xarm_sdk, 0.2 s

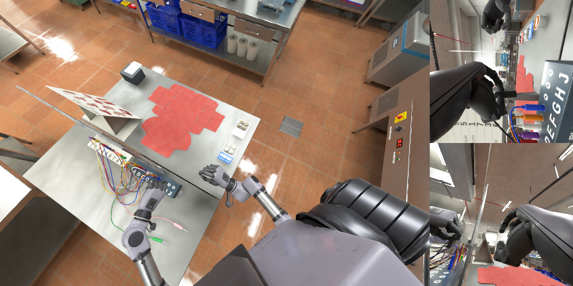R 333 -34 175, 73 63 -28, 44 -10 89, 8, tips 15 30 108, 22 63 109, 5 43 74, -11 40 66, -27 38 60. L 421 154 160, 82 -17 -54, -2 95 -32, 0, tips 14 -35 108, 22 -56 109, 5 -45 62, -12 -43 56, -28 -40 51. Base. Head -34 69. Camera 206 -32 861, 30 -20 -93, -57 -82 0
right.set_servo_cartesian([333.2, -34.4, 174.8, 107.6, -20.5, 124.5])
right.set_gripper_position(71)
right.move_thumb(15.3, 30.2, 108.1)
right.move_index(22.3, 63.0, 109.4)
right.move_middle(5.0, 43.5, 74.3)
right.move_ring(-11.3, 40.0, 66.0)
right.move_little(-27.0, 37.6, 59.6)
left.set_servo_cartesian([421.4, 153.5, 160.1, -149.7, 51.0, -154.7])
left.set_gripper_position(1)
left.move_thumb(13.9, -35.2, 107.5)
left.move_index(21.7, -55.8, 108.9)
left.move_middle(5.0, -44.9, 62.5)
left.move_ring(-11.8, -43.0, 55.8)
left.move_little(-27.7, -40.0, 50.8)
base.move(0.0, 0.0, 0.0)
head.move(-34.4, 68.8)

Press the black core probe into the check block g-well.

right.set_servo_cartesian([333.3, -34.5, 174.8, 107.6, -20.5, 124.5])
right.set_gripper_position(73)
right.move_thumb(15.1, 30.1, 107.7)
right.move_index(22.1, 63.1, 109.5)
right.move_middle(5.0, 43.5, 74.4)
right.move_ring(-11.6, 40.8, 65.6)
right.move_little(-27.5, 38.3, 59.0)
left.set_servo_cartesian([432.5, 148.5, 154.9, -145.8, 58.1, -154.0])
left.set_gripper_position(3)
left.move_thumb(19.9, -55.2, 95.5)
left.move_index(20.7, -37.8, 96.9)
left.move_middle(5.0, -44.9, 62.4)
left.move_ring(-11.7, -43.0, 55.8)
left.move_little(-27.4, -39.6, 51.1)
base.move(0.2, 0.1, 0.0)
